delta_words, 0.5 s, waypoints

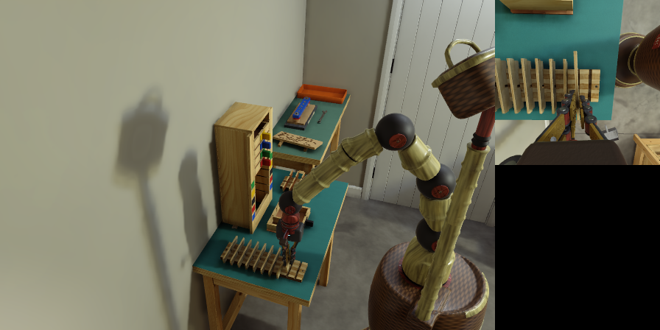R 124 1189 1097, 1 100 0, 95 -1 -32, 5. Base. Camera 1268, -2 56 82, 100 3 0

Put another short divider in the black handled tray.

R right 23 away 114 ccw 32 close 5 B500500500
